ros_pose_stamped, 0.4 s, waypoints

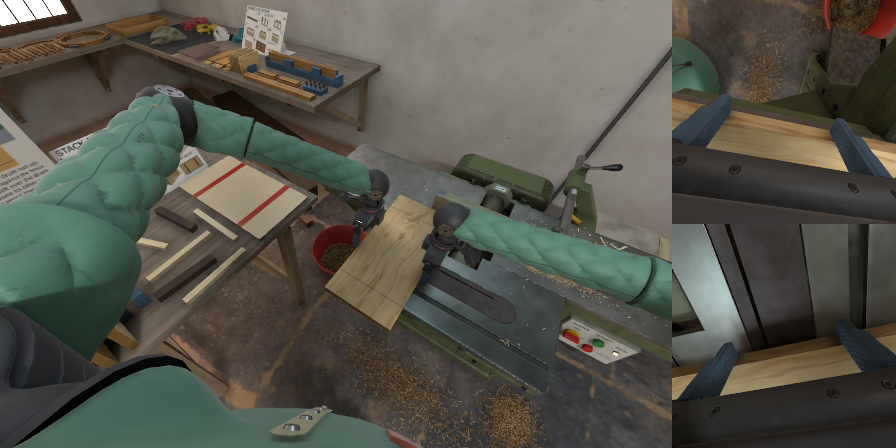R 649 -134 862, -1 -2 -100, -94 34 0, 110. L 726 83 864, 0 2 -100, 94 -34 -1, 110. Base. Head 16 49. Camera 143 16 1580, 63 18 -76, 27 -96 -1
right_pose: {position: {x: 0.6486, y: -0.1339, z: 0.8622}, orientation: {x: 0.575, y: -0.818, z: 0.004, w: 0.009}}
right_gripper: {position: 0.1095}
left_pose: {position: {x: 0.7259, y: 0.0827, z: 0.8639}, orientation: {x: -0.818, y: -0.575, z: -0.006, w: 0.008}}
left_gripper: {position: 0.1100}
base: {forward: 0.0000, left: 0.0000, turn_left: 0.000}
head: {pan: 0.278, tilt: 0.851}

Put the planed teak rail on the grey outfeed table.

right_pose: {position: {x: 0.6841, y: -0.0156, z: 0.8834}, orientation: {x: 0.575, y: -0.818, z: 0.002, w: -0.001}}
right_gripper: {position: 0.1097}
left_pose: {position: {x: 0.7555, y: 0.1809, z: 0.8836}, orientation: {x: -0.818, y: -0.575, z: 0.003, w: 0.000}}
base: {forward: -0.0001, left: -0.0002, turn_left: -0.002}
head: {pan: 0.275, tilt: 0.849}
